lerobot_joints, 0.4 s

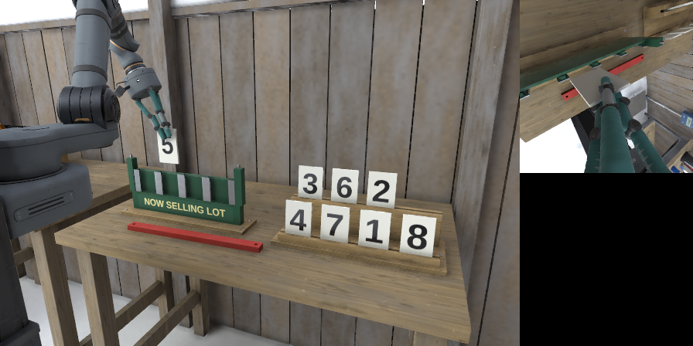R joints 9 -39 23 100 -49 87 -16, 527 19 274, 0 -45 -90, 50 -78 38, 11. Torso joints 825. Base. Camera -374 -699 462, 88 40 -27, 41 -91 -2
{"j1.pos": 9.2, "j2.pos": -38.6, "j3.pos": 22.7, "j4.pos": 99.6, "j5.pos": -49.1, "j6.pos": 86.9, "j7.pos": -15.8, "grip.pos": 8, "t1.pos": 825.2, "forward.pos": 0.0, "left.pos": 0.0, "turn_left.pos": 0.0}

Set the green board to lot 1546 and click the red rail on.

{"j1.pos": 11.1, "j2.pos": -41.2, "j3.pos": 28.2, "j4.pos": 105.0, "j5.pos": -45.9, "j6.pos": 74.3, "j7.pos": -6.1, "grip.pos": 0, "t1.pos": 825.1, "forward.pos": 0.0, "left.pos": -0.1, "turn_left.pos": 0.0}
